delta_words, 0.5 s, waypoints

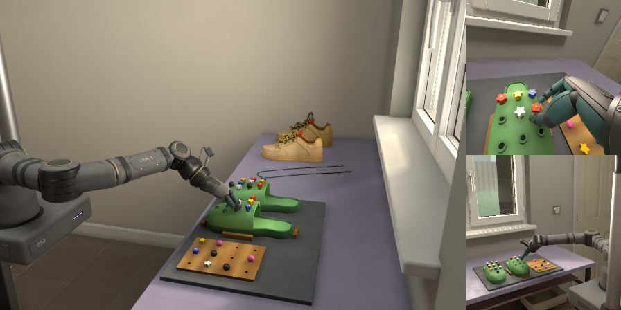R 0 513 1037, 49 81 33, 56 0 -83, 16, tips 14 18 104, 13 57 105, 6 37 58. Base. Camera 617, 0 33 94, 100 1 0

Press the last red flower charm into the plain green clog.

R left 14 up 7 away 25 open 6t499498500i500507500m499500504
